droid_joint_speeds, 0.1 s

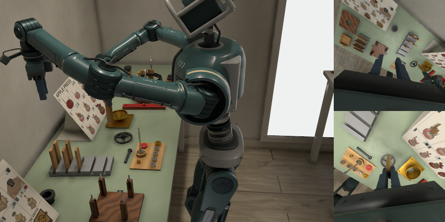R joints 96 42 -108 94 -87 75 -3, 492 -204 226, 1 1 -100, 81 -58 0, 9. L joints 115 28 -95 59 -75 107 52, 559 221 495, 1 0 -100, 34 -94 0, 34. Torso joints 493. Base. Camera 36 1120 973, 12 -86 -51, -99 -11 -4

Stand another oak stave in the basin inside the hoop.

[0.17, 0.61, -0.08, 0.05, 0.08, 0.16, 0.38, 1.00, 0.00, 0.00, 0.00, 0.00, 0.00, 0.00, 0.00, 0.69, 0.002, 0.000, 0.000, 0.00]
